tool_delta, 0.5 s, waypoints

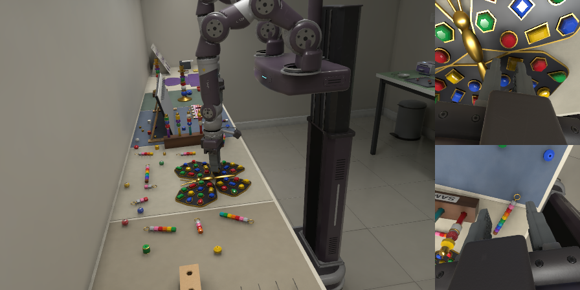R -40 449 1524, 1 100 0, 84 0 55, 50. L -42 565 1107, 0 100 1, 28 0 96, 21. Base. Camera 599, -2 40 92, 100 6 0

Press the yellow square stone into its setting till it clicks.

R500500500500500500500 L499495516500499500500 B500500500
